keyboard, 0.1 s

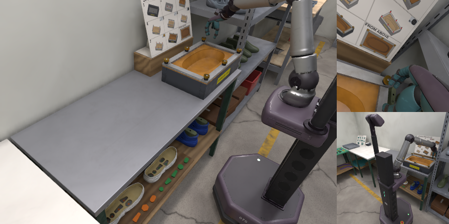R 298 519 1381, 0 100 1, -59 0 80, 41, tips 15 18 125, 24 74 126, 6 74 126, -9 40 66, -22 39 60. Base. Camera 1509, 4 64 77, 100 -7 0

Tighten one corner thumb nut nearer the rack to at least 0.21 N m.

> a3 r1 w4 q2 x5 thumb 0 3 -1 index 0 -1 -1 middle 0 -2 -1
